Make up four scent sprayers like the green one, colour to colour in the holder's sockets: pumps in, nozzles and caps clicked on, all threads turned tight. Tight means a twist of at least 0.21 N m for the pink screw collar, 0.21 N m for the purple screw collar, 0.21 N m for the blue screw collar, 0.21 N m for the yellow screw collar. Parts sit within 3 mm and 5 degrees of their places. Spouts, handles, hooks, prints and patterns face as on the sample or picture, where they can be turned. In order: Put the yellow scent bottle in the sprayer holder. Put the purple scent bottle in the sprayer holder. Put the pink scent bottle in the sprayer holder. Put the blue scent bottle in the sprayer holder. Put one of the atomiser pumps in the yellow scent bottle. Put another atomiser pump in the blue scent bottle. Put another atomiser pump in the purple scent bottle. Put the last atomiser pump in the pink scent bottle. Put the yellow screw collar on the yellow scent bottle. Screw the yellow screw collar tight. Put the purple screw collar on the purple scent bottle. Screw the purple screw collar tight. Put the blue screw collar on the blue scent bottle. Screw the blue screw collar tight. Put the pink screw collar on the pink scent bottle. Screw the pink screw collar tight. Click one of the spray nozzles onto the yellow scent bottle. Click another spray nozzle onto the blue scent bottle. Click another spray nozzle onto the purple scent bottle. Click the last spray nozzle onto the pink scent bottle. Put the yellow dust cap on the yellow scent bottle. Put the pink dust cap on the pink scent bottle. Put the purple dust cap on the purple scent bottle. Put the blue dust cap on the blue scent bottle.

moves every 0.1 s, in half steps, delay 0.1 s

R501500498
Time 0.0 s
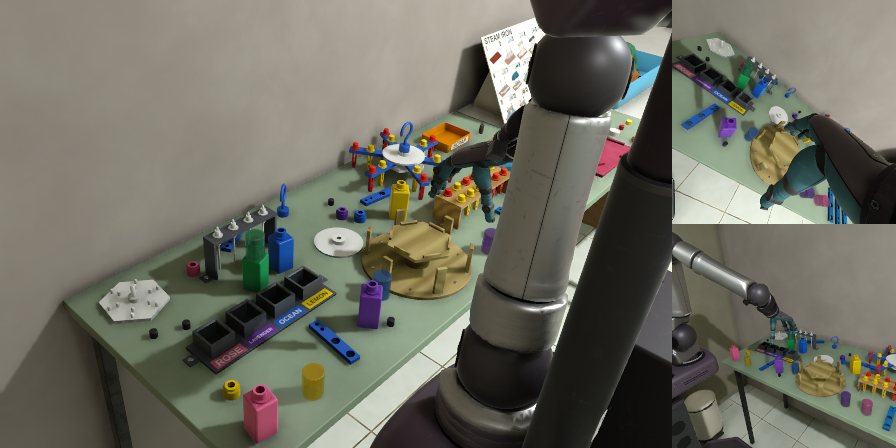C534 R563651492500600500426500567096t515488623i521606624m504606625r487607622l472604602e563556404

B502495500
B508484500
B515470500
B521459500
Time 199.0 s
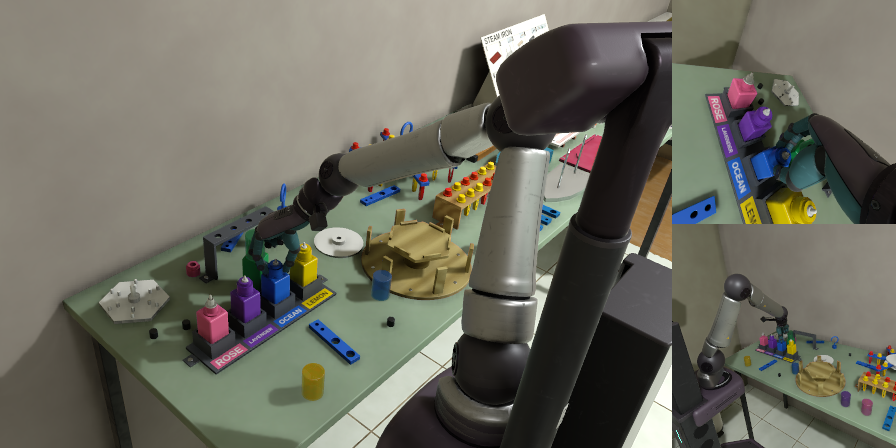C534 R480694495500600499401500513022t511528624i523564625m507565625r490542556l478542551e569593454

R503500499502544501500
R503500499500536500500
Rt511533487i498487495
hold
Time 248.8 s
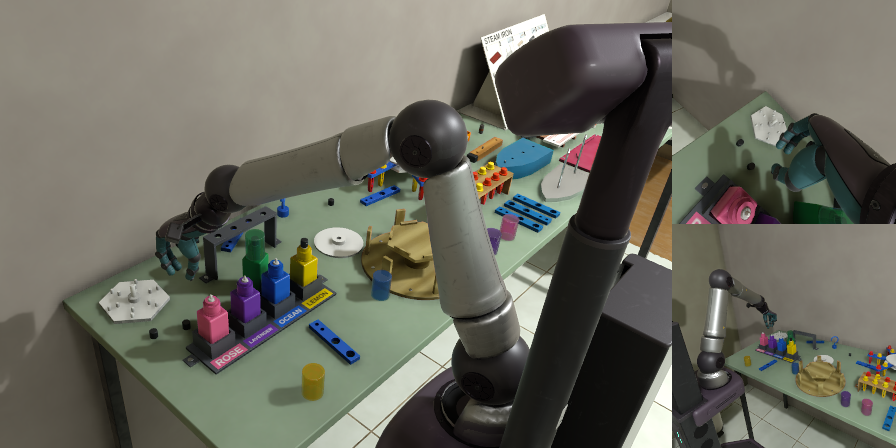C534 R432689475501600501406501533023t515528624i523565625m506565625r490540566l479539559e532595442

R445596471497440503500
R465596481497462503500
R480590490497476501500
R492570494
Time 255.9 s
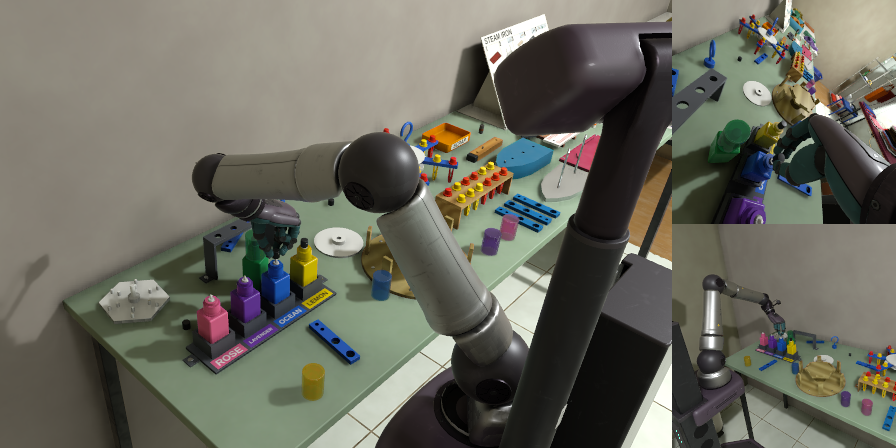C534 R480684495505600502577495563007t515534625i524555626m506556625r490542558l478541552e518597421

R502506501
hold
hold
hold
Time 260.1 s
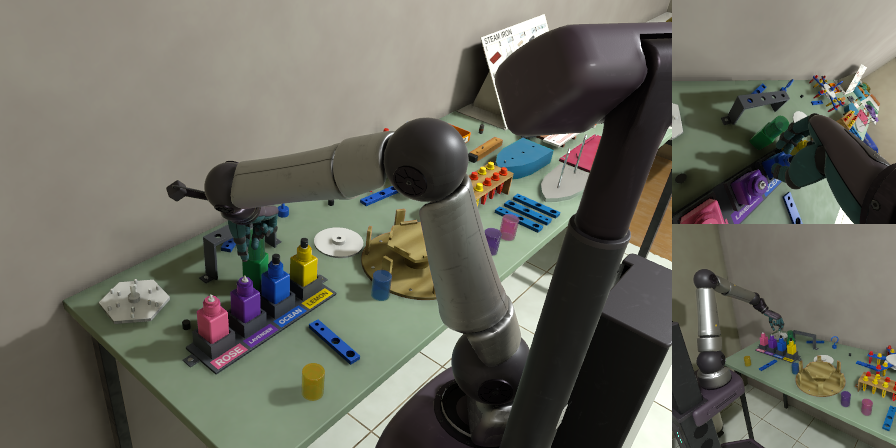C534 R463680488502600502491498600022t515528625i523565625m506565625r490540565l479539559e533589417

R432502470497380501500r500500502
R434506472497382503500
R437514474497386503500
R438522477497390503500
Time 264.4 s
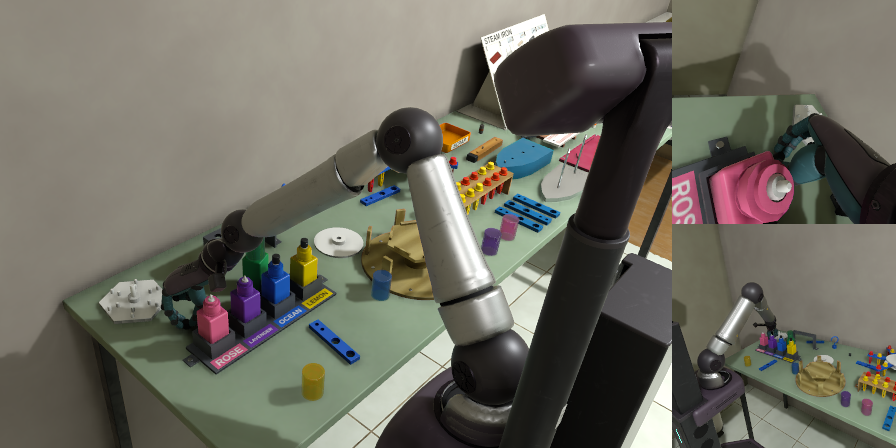C534 R438714478500600500400500504008t515536624i524558625m507559626r490540563l479539557e534607464

R506400500502514501500r500501498l500501498
R513378499500526500500
R518370499500542500500t500506498r500501499l500501499
R526374500500558500500r500501499
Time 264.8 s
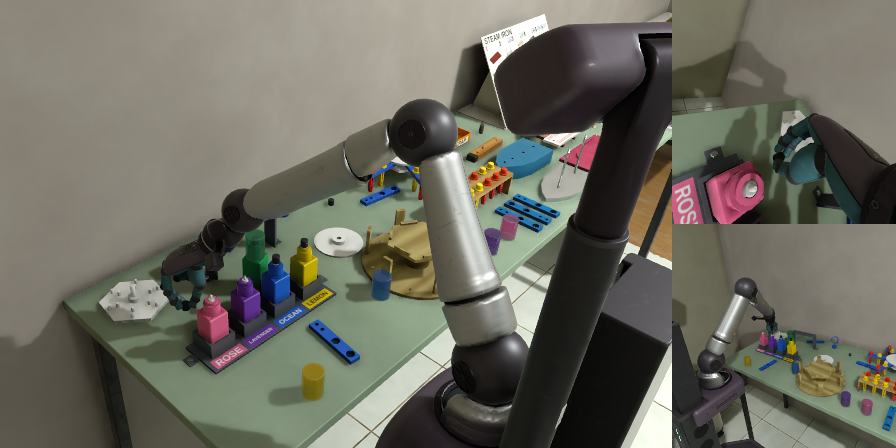C534 R439698479500600500401500514008t515535625i523558625m507558626r490541560l479540555e538597453

R532390500501574498500l500500499
R538406503500588500500r499501499
R542428502500598500500t500507498i500497499m499496498r499501499
R545446506502606501500r500500498l500501499
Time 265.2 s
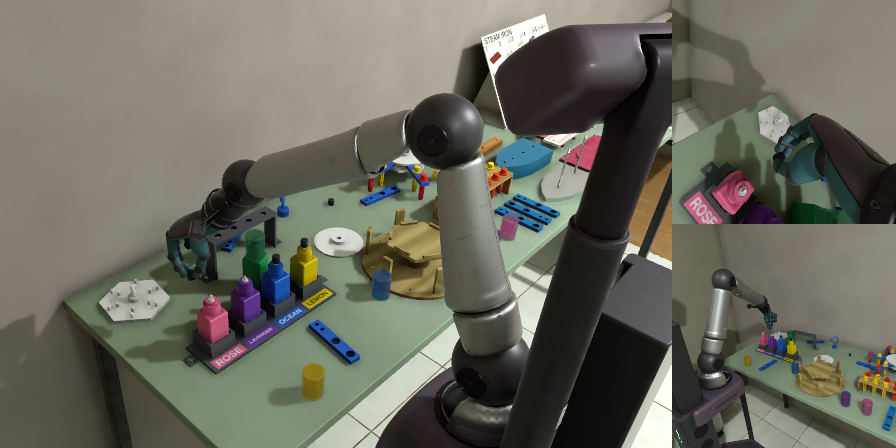C534 R444682478501600499415501552008t515535624i523558625m507558626r490542559l478540554e540588430

R547464507502610501500r500500498
R549476507504612500500m500496498
R549488507504612500500l501500499
R549494507503612499500
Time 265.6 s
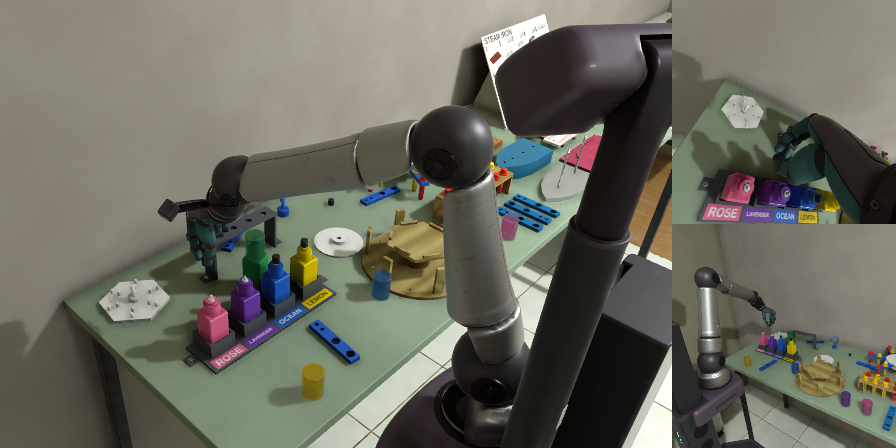C534 R451676479500600499459501591007t515535624i524557625m506558625r490542558l478541553e537588418

R547500507503612499500e446518484
R548502505501612498500
R549506503502610496500
R547508502502604496500
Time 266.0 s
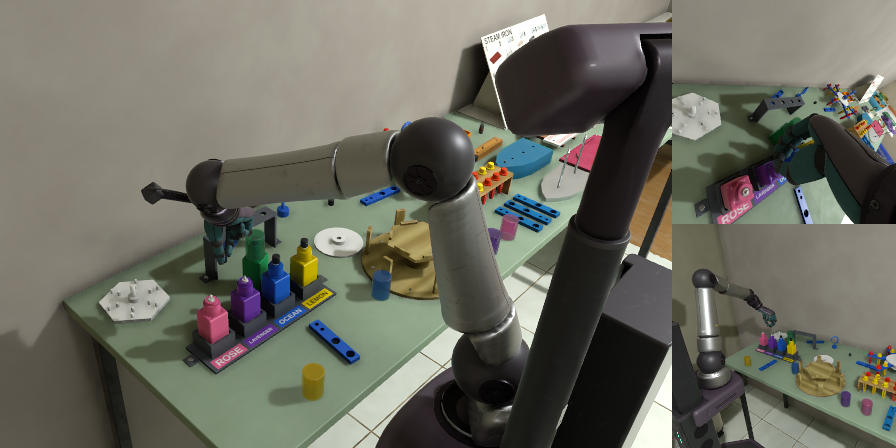C534 R459675480499600499520501598007t515535624i524557625m506558625r490542557l479541552e529591416

R540510502502592496500
R534512501501576498500
R525516502499556497500
R516520502498536499500
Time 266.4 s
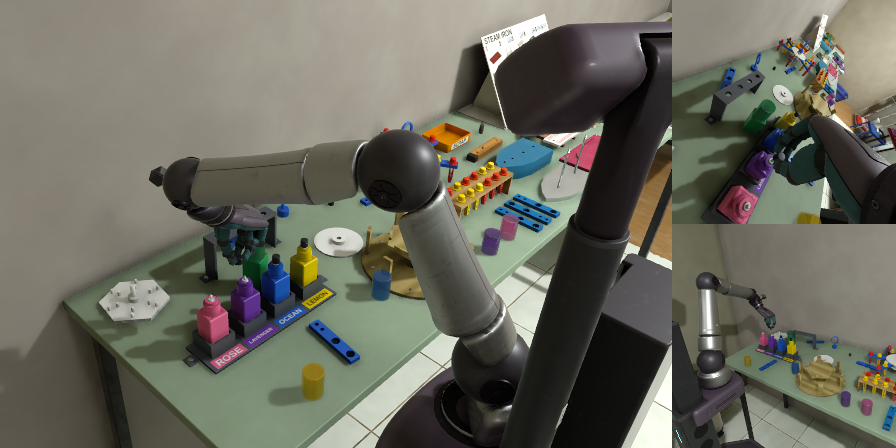C534 R465677480500600501565500576007t515535624i524557625m506558625r490542557l479541552e521595416

R510520502
R506514500500508500500
hold
hold
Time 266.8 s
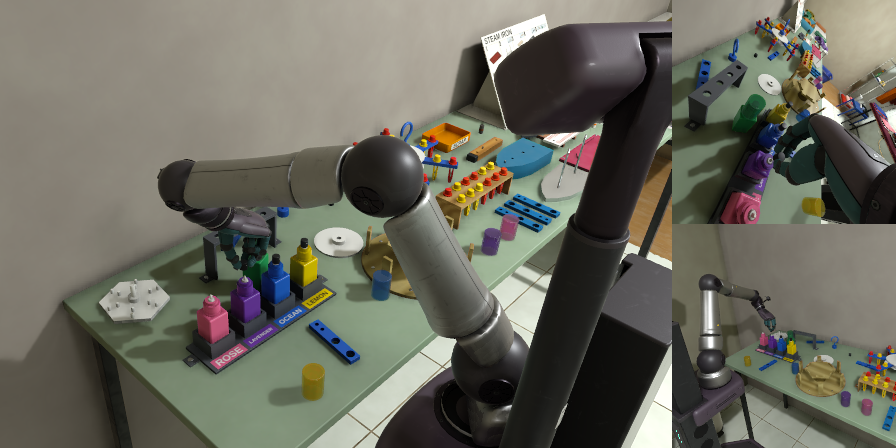C534 R466680481500600500574500568007t515535624i524557625m506558625r490542557l479541552e518596417

hold
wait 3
R502506501502500494500
R500512500504500491500
R500518500
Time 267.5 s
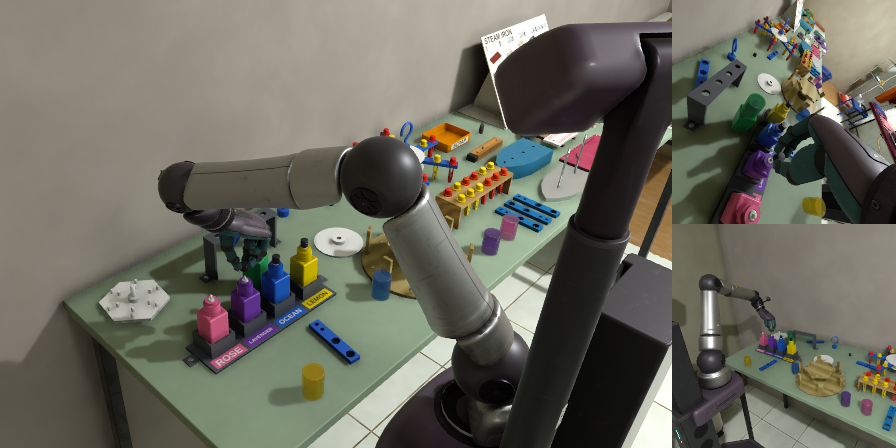C534 R466681481501600501574498568007t515535624i524557625m506558625r490542557l479541552e517597417

R500518500502500494500
R502514501
R504512500
R504508500
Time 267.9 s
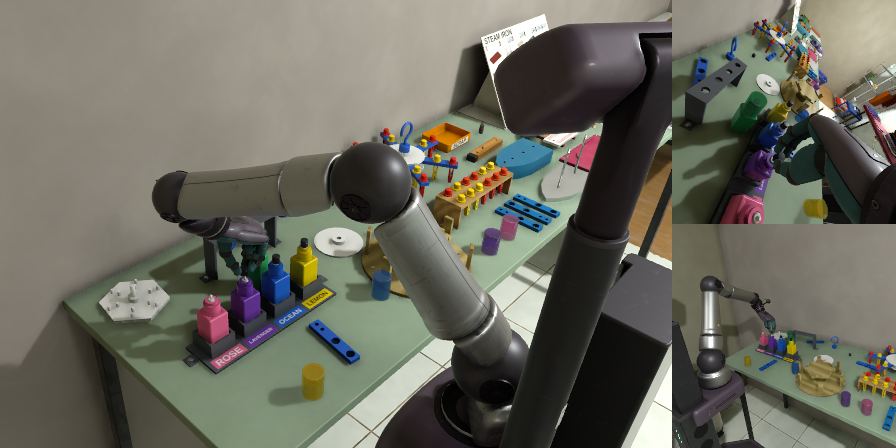C534 R466684481505600502574495568007t515535624i524557625m506558625r490542557l479541552e515599417

R504506500
hold
hold
hold
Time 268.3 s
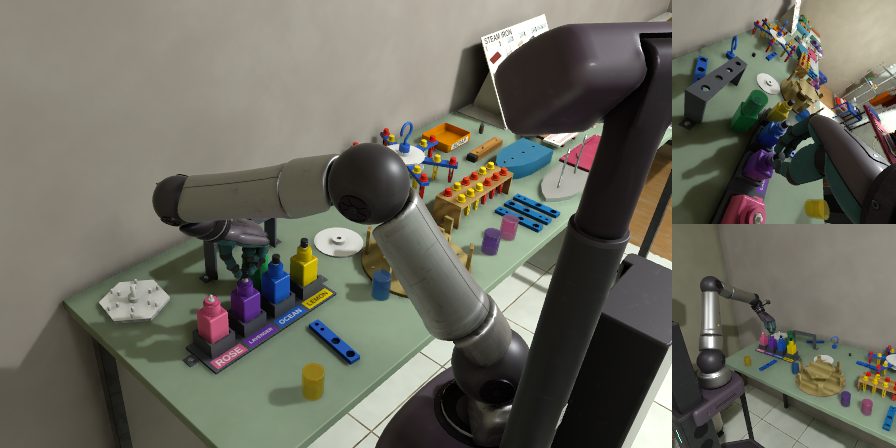C534 R466684481505600502574495568007t515535624i524557625m506558625r490542557l479541552e515599417

Rt500510497i499495498m500495498
Rt501518494i498491497m500492497r500500501l500500501
R503504499t502526489i497488495m499488494r500501500
R501506498i497488495m499487494r500501499l500500499
R501508498t503525489
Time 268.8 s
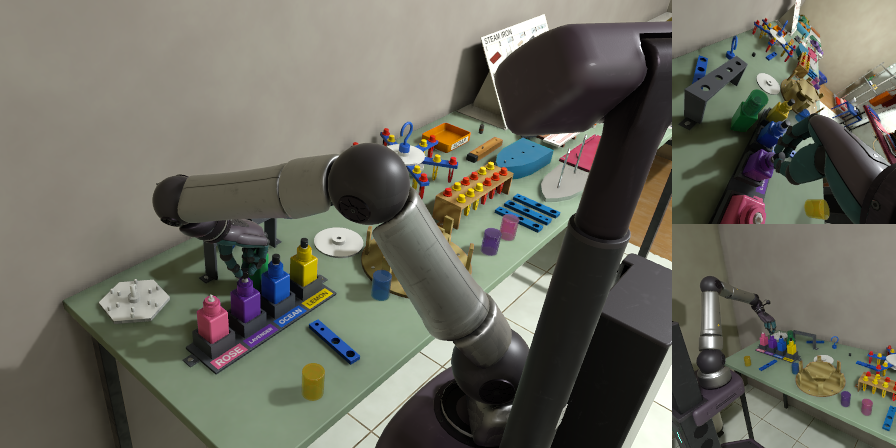C534 R466685481505600502574495568005t514537624i523556625m505558625r490543558l478541553e515599417

R503510499
Ri498487495
hold
hold
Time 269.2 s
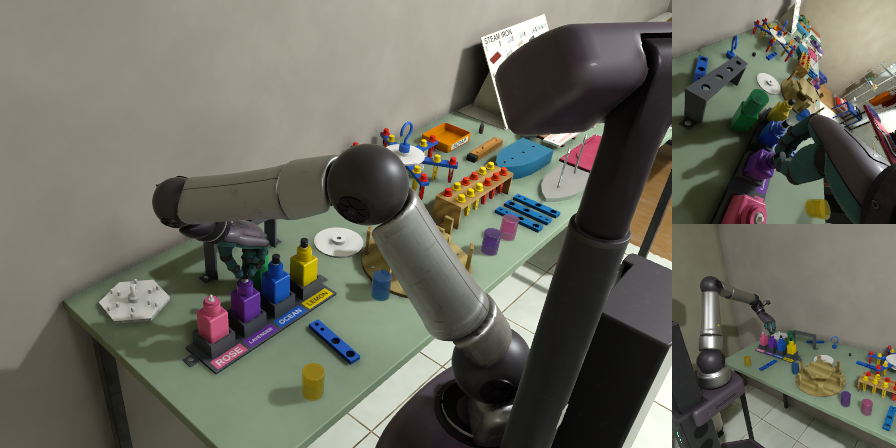C534 R466685480505600502574495568005t515538624i523556625m505558625r490543557l478541551e514599417

R503512499
R503514499
R503518499
R503520499
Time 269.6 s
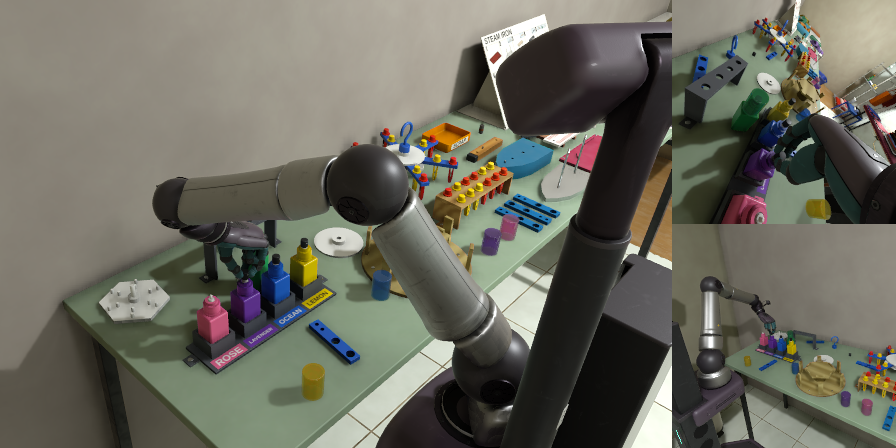C534 R466686480505600502574495568004t515538624i524556625m505558625r490543557l478541551e514599417

R503522499
R503522499
R503518499t503525489i497489495r500501499l500501499
hold
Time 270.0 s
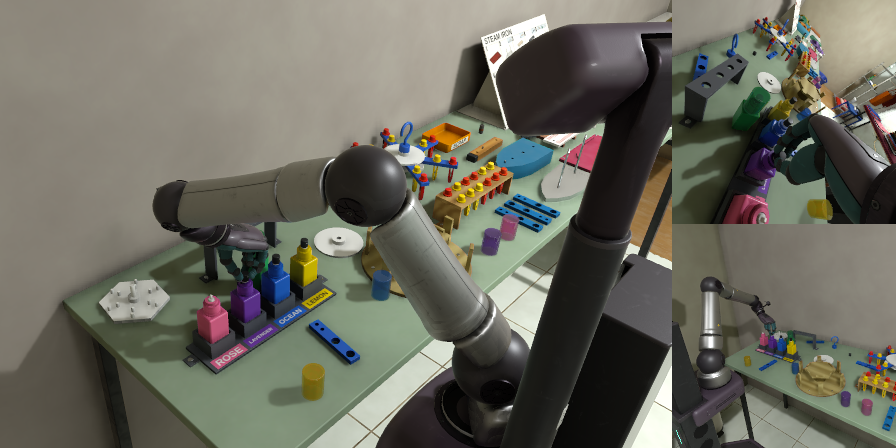C534 R466687480505600503574495568004t515538623i523556625m505558625r490543556l478542551e514600417

hold
R503508499t502513496i499494498m500493497
R503500499t500499500i501500500m500499500r500499501l500499501
Rt500498500i500502500m500502500
R504498502t500496500i500504500m500504500
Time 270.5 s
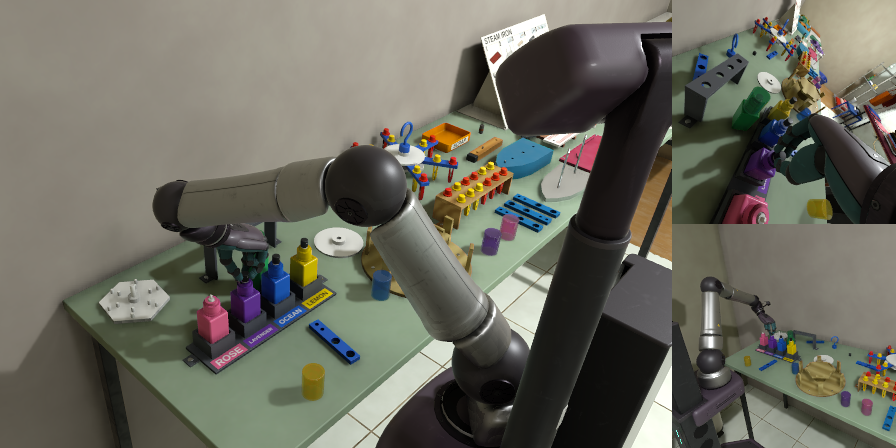C534 R466687480505600502574495568008t515536624i524558625m505559625r490543556l478541551e514600417

R503486503t500493500i500507500m500507500r500499502l500500501
R506472511t500492500i500508500m501507500r500500504l500500503
R515460537501496503500t500495501m501504500r500499503l501499503
R528458568499492502500i500502501m501501500r500497504l501498506
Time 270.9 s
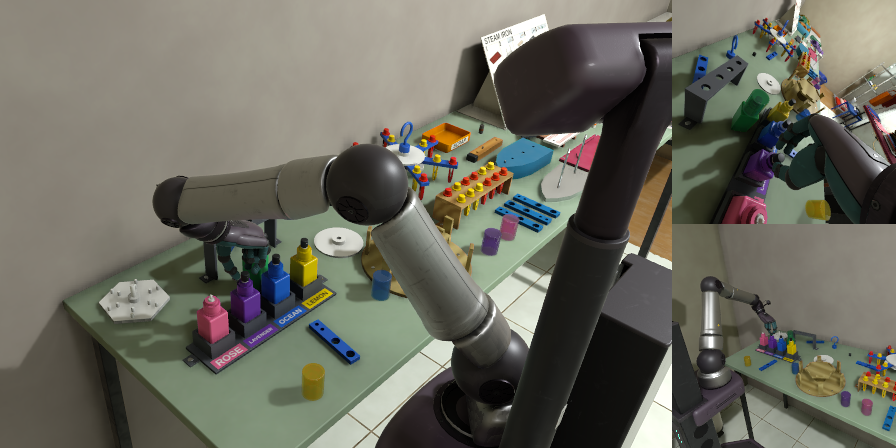C534 R466684482505600502573495568023t515528624i524566625m506566625r490542560l478541554e515599417

R541468604499486502500m500499500r500497504
R550478631499482502500l500500503
R556488647499480502500i500499500r500500502l500500502
R559494655499480502500r500500502
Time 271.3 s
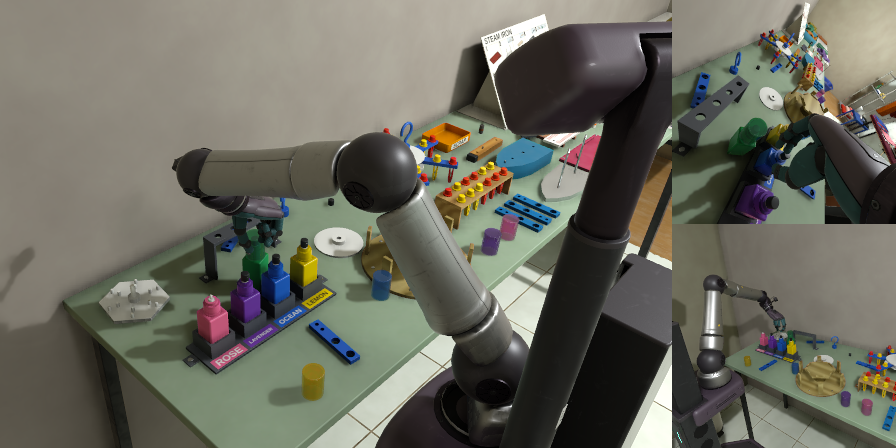C534 R474679504504600502566496575022t515528625i524565626m506565625r490539564l478539559e518598424

R560498657499480502500
R560498657501480503500r500501501l501500501
R560500657501480503500r500501501
R560500657501478503500
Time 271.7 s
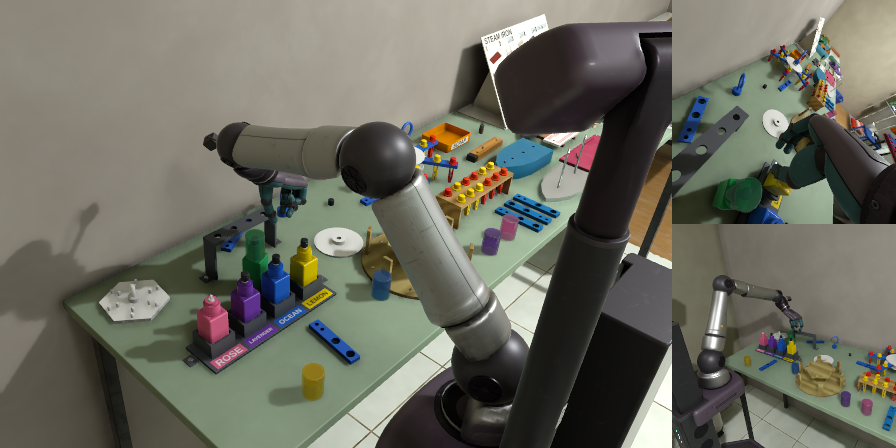C534 R482679526503600501558497581022t515528625i524565626m506565625r490540565l479539560e518600435

R560502659499478502500
R560504659499478502500
R558510658499480502500
R558516656501480503500
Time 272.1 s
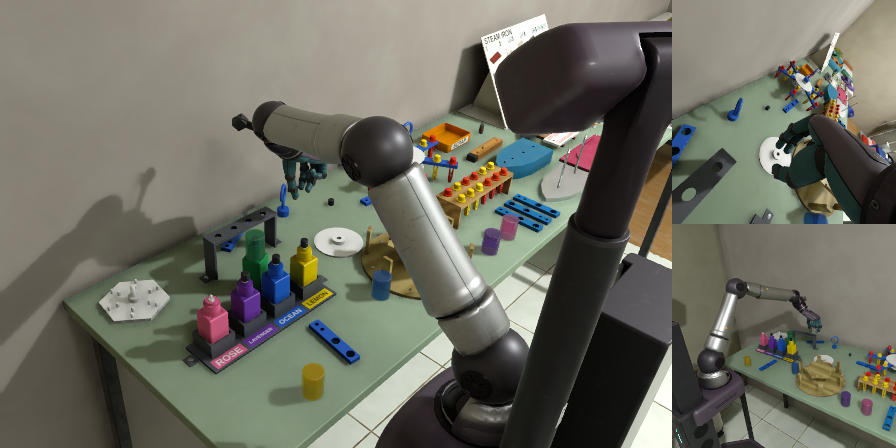C534 R492680555502600500547499588022t515528625i524565626m506565625r490540566l479539560e520605450

R557526654500480504500
R557538654500480504500
R553554648498480504500
R551572638499482502500
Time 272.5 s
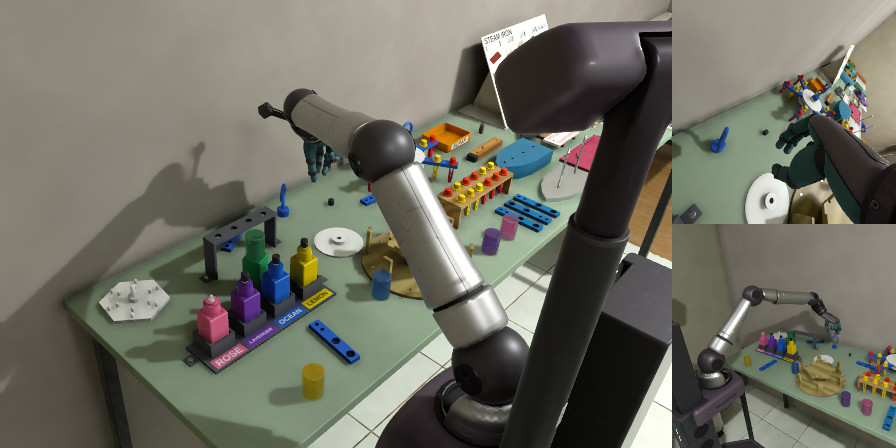C534 R501687580501600500537500593022t515528625i524565626m506565625r490540566l479539560e524617469

R543590615499484502500
R535602593501488503500
R522602561501492503500
R513594536
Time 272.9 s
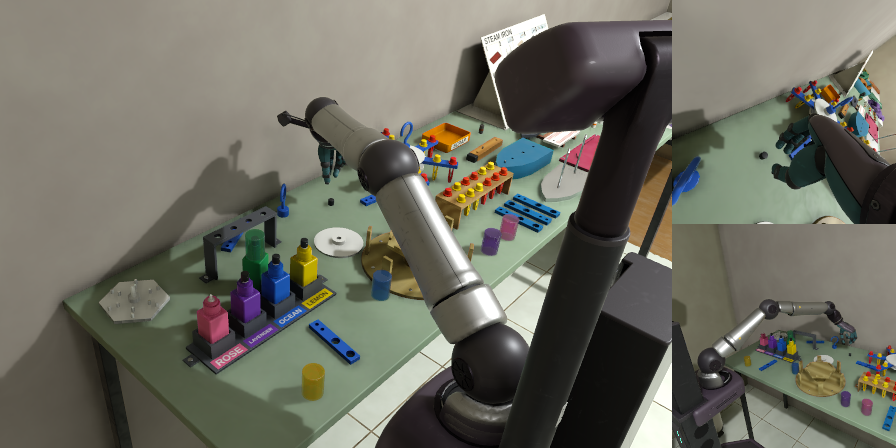C534 R507700594500600499531501595022t515528625i524565626m506565625r490540566l479539560e529633484

R505574515
R502554505
R502532501
hold
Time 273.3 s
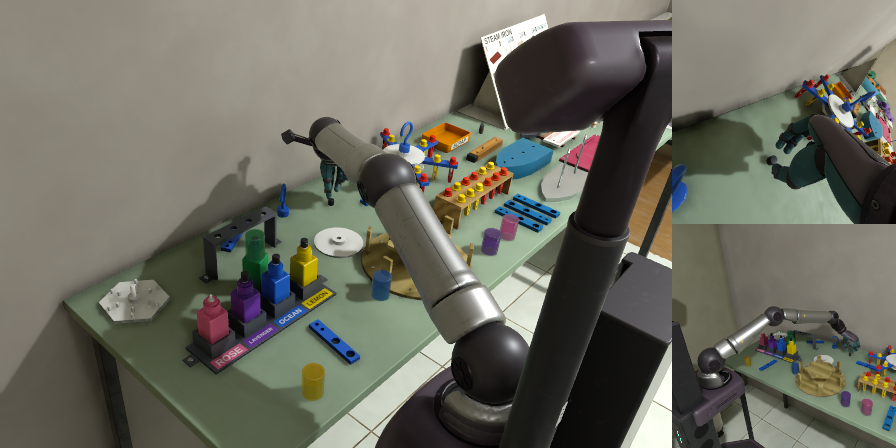C534 R507711596500600499531501595022t515528625i524565626m506565625r490540566l479539560e529639487

hold
hold
R501498498500498500500
hold
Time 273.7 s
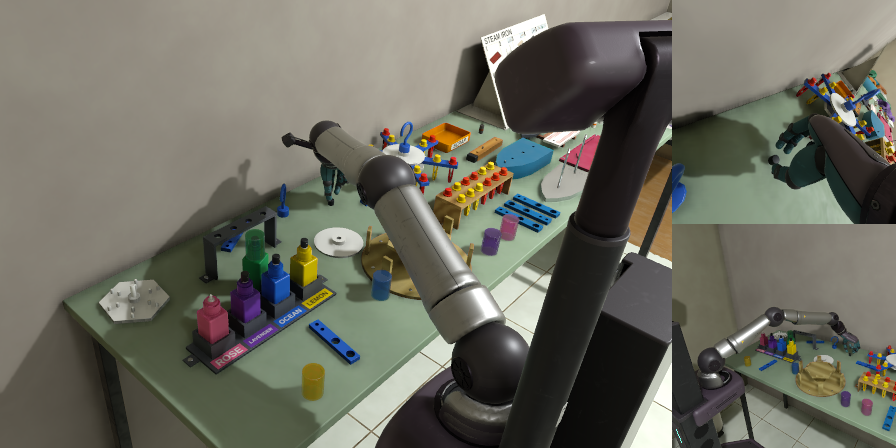C534 R507712596500600500530500595022t515528625i524565626m506565625r490540566l479539560e529640487

R501498498
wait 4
R500498496
hold
hold
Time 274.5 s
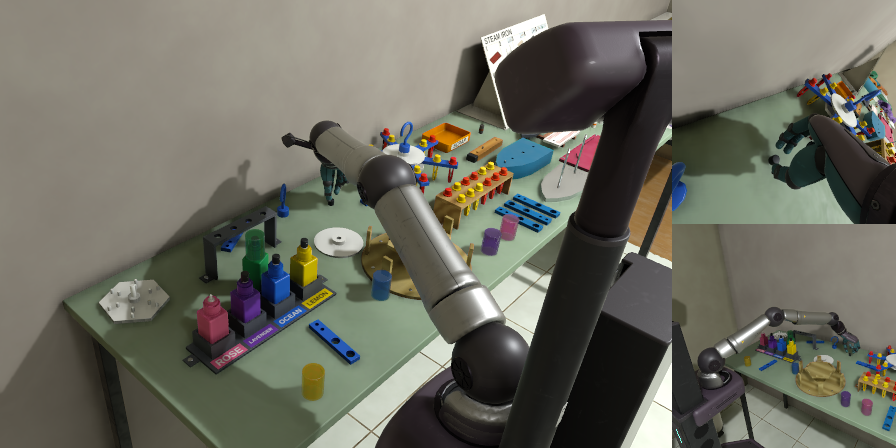C534 R507711596500600499530501595022t515528625i524565626m506565625r490540566l479539560e529639487

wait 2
R502508496
R502518496502502501500
R502524496
R502522496
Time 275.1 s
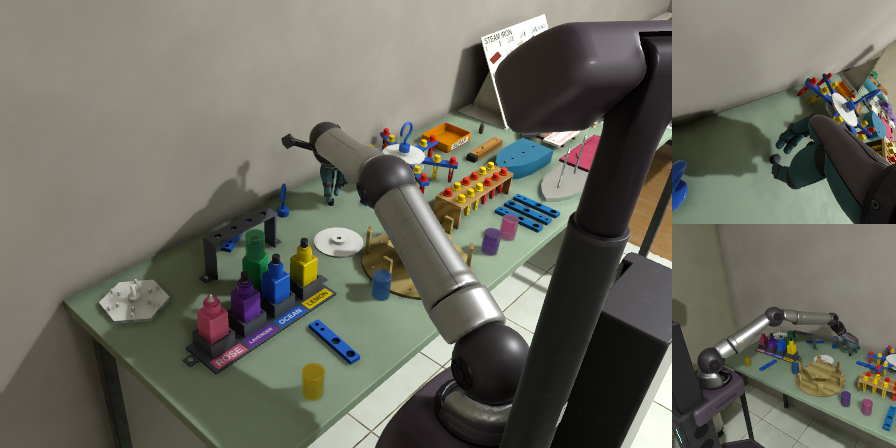C534 R507714596500600500530500595022t515528625i524565626m506565625r490540566l479539560e528640486

R501514498500500500500
hold
hold
hold
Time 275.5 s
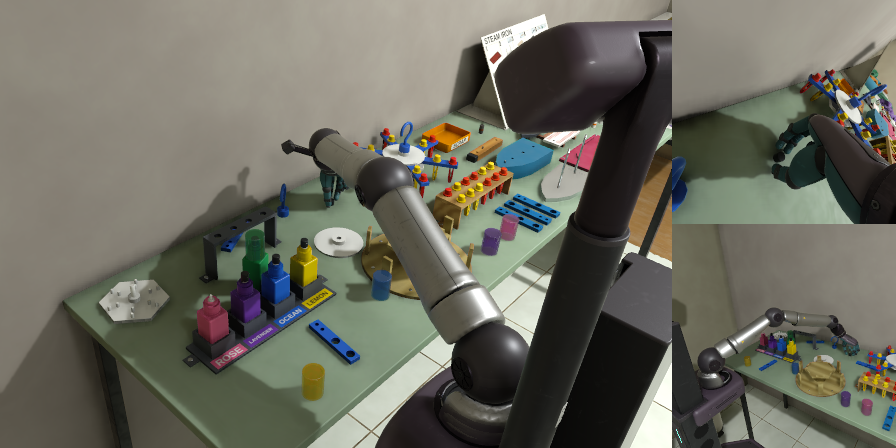C534 R507716596500600500530500595022t515528625i524565626m506565625r490540566l479539560e528641487

Rt500506500i500494500m500495500
hold
Rt500506500i500494500m500495500
Rt500506500i500493500m500495500
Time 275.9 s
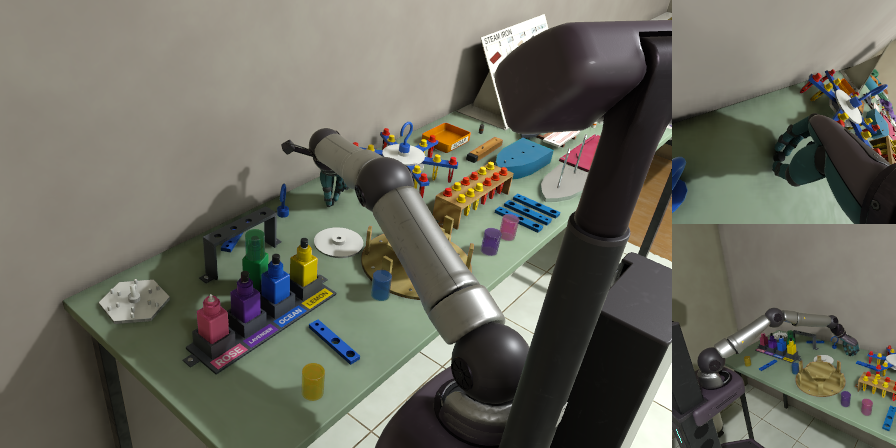C534 R507716596500600500530500595012t515534625i524560626m506561625r490540566l479539560e528641487

Rt500506500i500494500m500495500
Rt500501500i500493500m500499500
Rt501505498i499497499m500498499
Rt501510497i498496498m500496498r500500498l500500497
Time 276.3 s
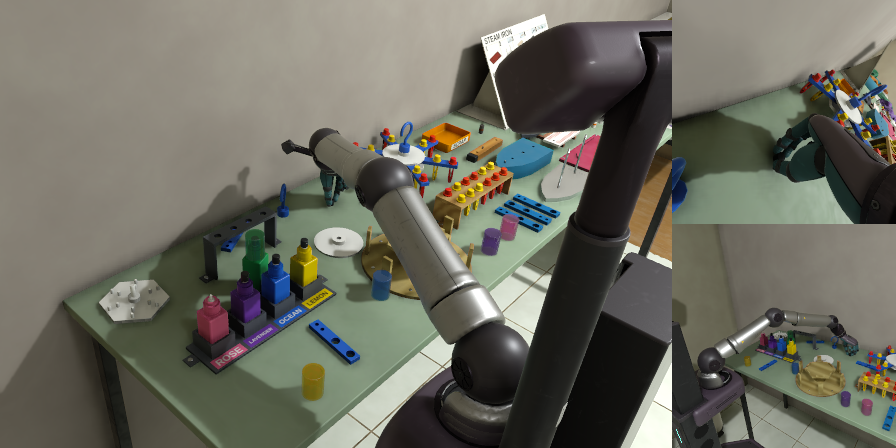C534 R507716596500600500530500595008t514534625i525555627m506559626r490540566l479539560e528641487

R502498496t501510497i499499498m500497498r500500497
R502484496t501507498
R500466496500498500500i499497499r500500497l500500498
R498436490500494500500l500500498
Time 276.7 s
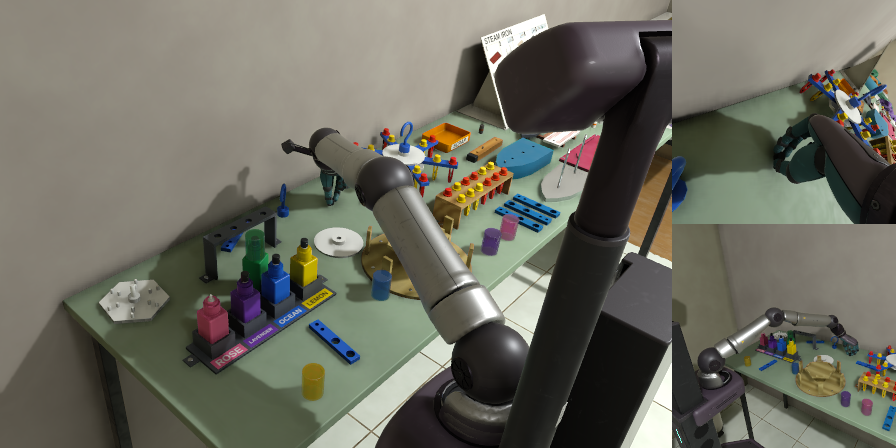C534 R507714596500600500530500595007t515536625i524557626m506559625r490540563l479539557e528640486

R494412482500488500500i499496499r500501498l500501498
R486388462500474500500e527410466
R477376441500456500500r500501498l500501498
R466378414500438500500
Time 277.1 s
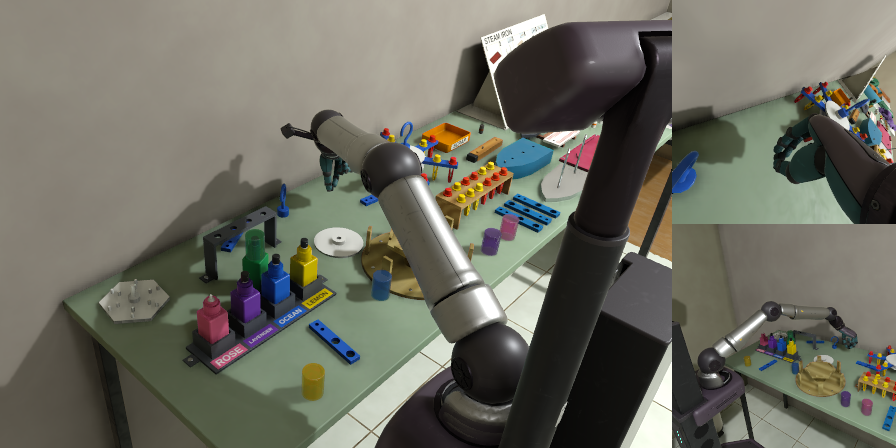C534 R505698591500600500519500598007t515536625i524556626m506559625r490541561l478541555e532627481

R459390394500422500500t501507498r499501498
R449410377500408500500
R447426367500400500500m500496499
R444442360500394500500t501508497i499496498
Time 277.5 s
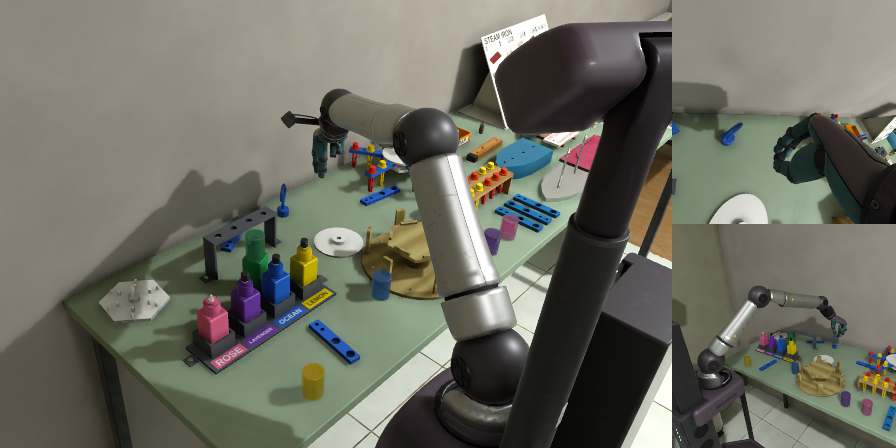C534 R498683573500600500472500596007t515536625i524556626m506559625r490542559l478541553e544607470

R441454356499390502500r500501499l501500499
R440466354499388502500m500496498
R438474351499388502500
R438482351499386502500
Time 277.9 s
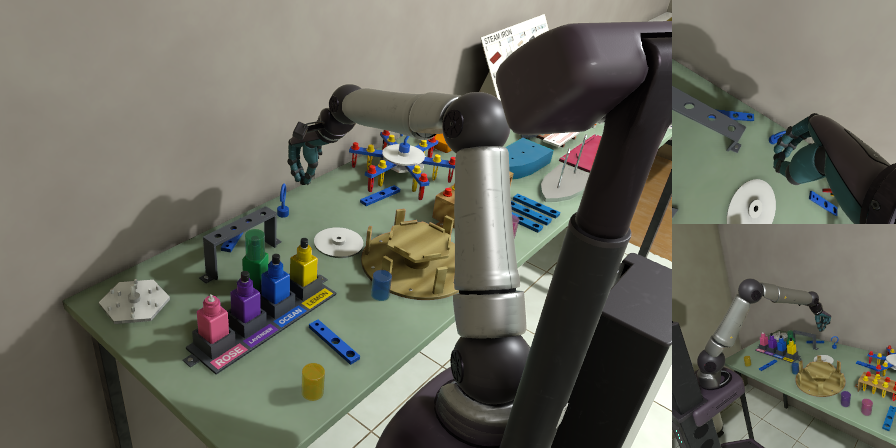C534 R488677550501600500422501562007t515536624i524556625m506559625r490542558l479541553e560600466

R439488349499386502500
R440494352497386503500
R441496350497386503500
R442498353497386501500
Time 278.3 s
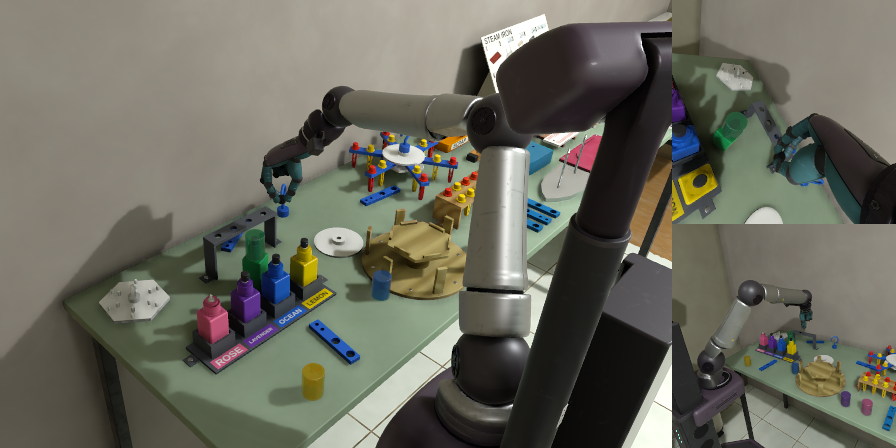C534 R478675526501600501400501504007t515536624i524556625m506559625r490542558l479541553e567602468

R441498350497386501500e485542548
R440500352497386501500e465546548
R440502352496386500500
R442504353496386500500
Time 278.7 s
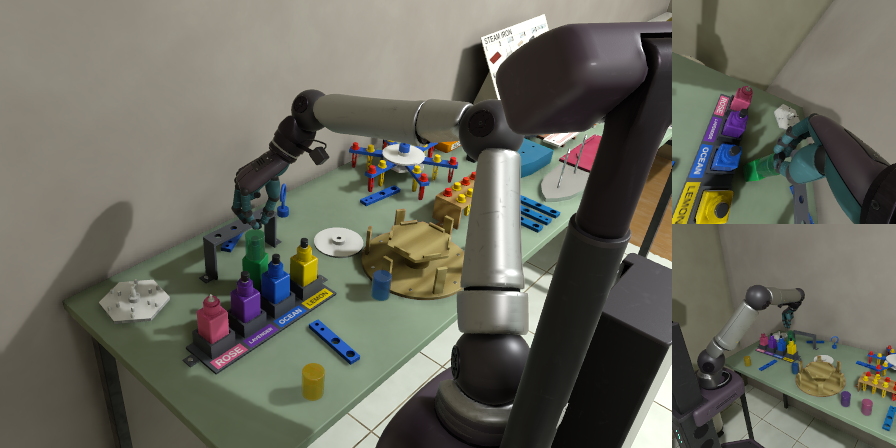C534 R467675499500600501422501437007t515536624i524556625m506559625r490542558l479541553e563608475

R442504353498388499500
R446506359498394499500
R450506369498402499500
R457508389498416499500
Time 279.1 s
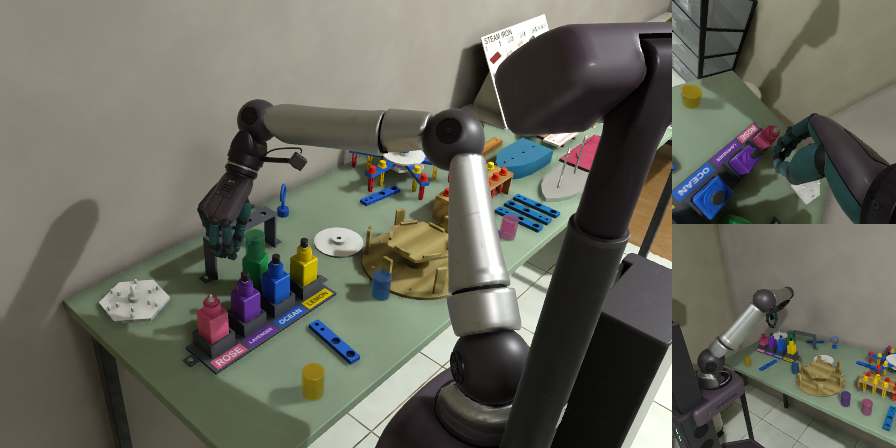C534 R459676479500600500465501407007t515536624i524556625m506559625r490542558l479541553e548615479

R464510409498430499500
R477516436500452500500
R486520462500470500500
R495516481
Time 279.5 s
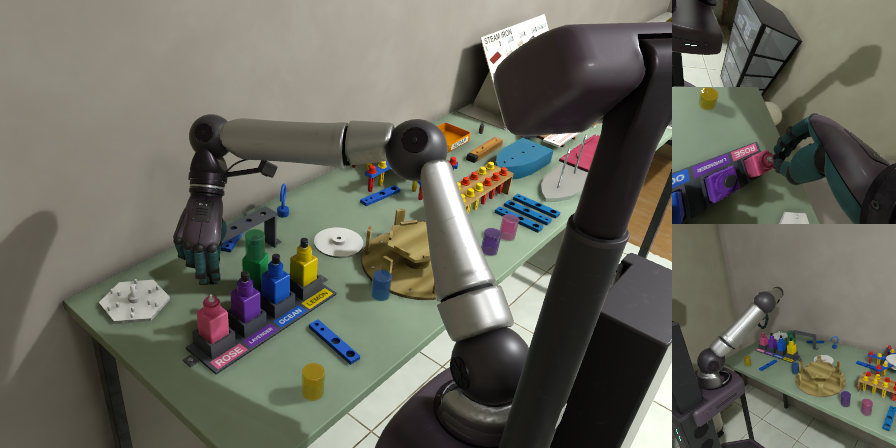C534 R454679467500600500496500400007t515536624i524556625m506559625r490542558l479541553e537619478

hold
hold
hold
hold
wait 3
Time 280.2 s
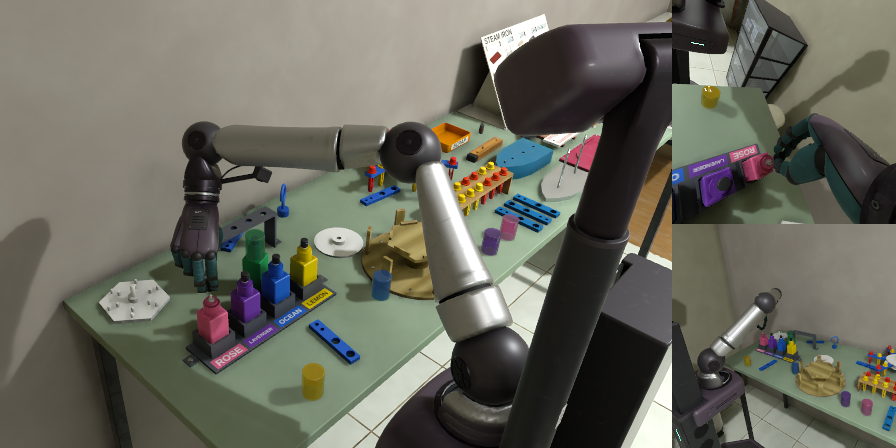C534 R453680466501600500499500400007t515536624i524556625m506559625r490542558l479541553e536620478

hold
R504500502
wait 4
R504504506494500504500
R506510511488500508500t500507498m499495498r500500499
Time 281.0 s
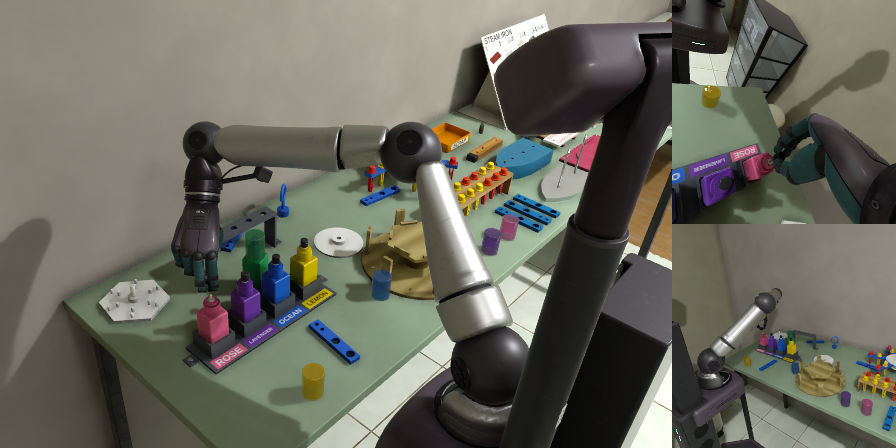C534 R454680466500600500499500400007t515536624i524556625m506559625r490542558l479541553e536620479

R506516511486500507500
R506518507
R504516502
R503512499500500500500
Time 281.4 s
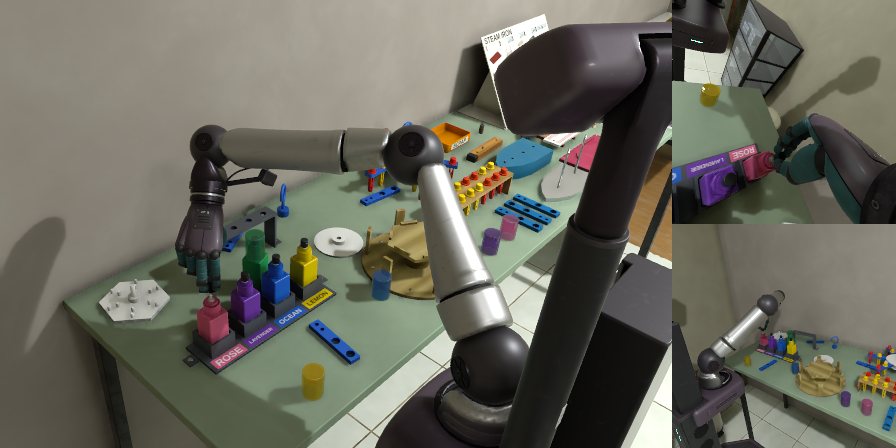C534 R454683468497600494499494400007t515536624i524556625m506559625r490542557l479541552e538623481

R503508499
R503506499
hold
hold
